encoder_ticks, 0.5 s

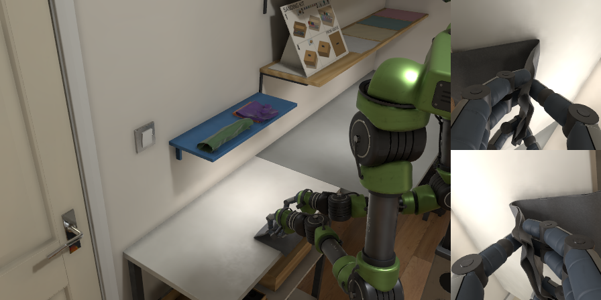R joints -37 -20 102 -80 -40 -82, 467 -73 71, 61 7 -79, -78 19 -59, 0, tips 0 -9 146, 12 5 148, -12 5 148. L joints -38 -19 101 -80 -30 -80, 463 19 72, 59 -24 -77, 81 8 59, 0, tips 0 8 147, 12 -4 148, -12 -5 148. Torso joints 715. Camera -189 1071 1093, 55 -67 -50, -76 -64 1
1630,1822,3204,1138,1593,1113,0,0,-9,146,12,5,148,-12,5,148,1612,1833,3193,1142,1705,1134,0,0,8,147,12,-4,148,-12,-5,148,715

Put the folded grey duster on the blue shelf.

1582,1797,3171,1090,1554,1198,0,0,5,140,12,-6,143,-12,-7,143,1557,1812,3155,1068,1658,1241,1,0,-7,140,12,9,143,-12,6,143,715
